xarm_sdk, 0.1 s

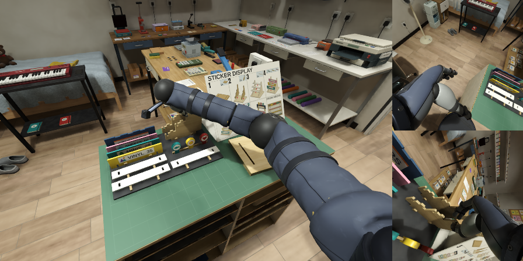R 713 -183 146, 5 -54 -84, 100 9 0, 15, tips 15 31 125, 24 62 125, 6 62 125, -10 40 66, -21 39 59. L 376 333 361, 24 -58 -77, -59 -72 36, 96, tips 15 12 123, 21 -106 124, 4 -106 125, -13 -107 122, -28 -104 102. Base. Head -20 41. Camera 129 -28 573, 71 -25 -66, -34 -94 0
right.set_servo_cartesian([713.4, -183.3, 146.4, 179.9, 32.5, 95.3])
right.set_gripper_position(136)
right.move_thumb(15.1, 31.5, 124.7)
right.move_index(24.1, 61.7, 125.0)
right.move_middle(6.0, 61.9, 125.0)
right.move_ring(-10.3, 40.4, 66.1)
right.move_little(-21.0, 39.1, 59.2)
left.set_servo_cartesian([375.8, 333.2, 361.1, 155.0, -31.3, -25.5])
left.set_gripper_position(850)
left.move_thumb(15.0, 12.0, 123.1)
left.move_index(21.1, -105.7, 124.2)
left.move_middle(4.0, -106.2, 125.3)
left.move_ring(-12.6, -106.9, 121.5)
left.move_little(-28.2, -104.4, 102.2)
base.move(0.0, 0.0, 0.0)
head.move(-19.8, 41.3)

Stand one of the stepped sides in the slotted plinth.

right.set_servo_cartesian([714.3, -193.7, 129.8, 179.9, 32.4, 95.3])
right.set_gripper_position(137)
right.move_thumb(15.1, 31.3, 124.3)
right.move_index(24.2, 61.9, 125.0)
right.move_middle(6.0, 62.2, 125.5)
right.move_ring(-10.4, 40.5, 66.4)
right.move_little(-20.5, 39.2, 59.5)
left.set_servo_cartesian([375.7, 332.9, 361.2, 155.0, -31.3, -25.5])
